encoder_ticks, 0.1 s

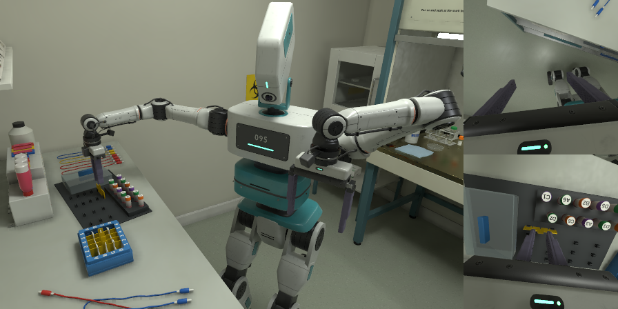R joints 100 92 -104 68 -89 87 -7, 326 -690 82, 0 0 -100, 29 96 0, 28. L joints -15 129 35 119 -50 85 -136, 342 278 280, 0 0 -100, 0 -100 0, 128. Torso joints 337. Base. Camera 1074 496 781, -76 -50 -41, -56 83 2
3190,3093,866,2822,1038,3035,1969,28,1881,3510,2451,3404,1479,3012,505,128,337,0,0,2048

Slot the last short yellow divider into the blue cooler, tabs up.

3168,3089,851,2818,1053,3000,1968,28,1881,3510,2451,3404,1479,3012,505,128,337,0,0,2048
